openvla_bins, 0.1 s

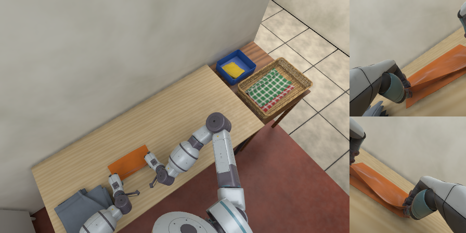R -173 289 1503, -18 6 98, -53 -85 -5, 0, tips 21 50 154, 31 63 155, 6 57 153. L -387 410 1453, -24 9 97, 52 85 5, 0, tips 22 -51 153, 29 -64 155, 5 -54 151. Base. Camera 1500, -4 -43 -90

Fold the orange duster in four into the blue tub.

129 129 127 128 128 128 1 126 113 134 129 141 133 128 138 130 129 129 128 128 128 128 0 126 143 135 129 113 134 127 119 130 128 128 128
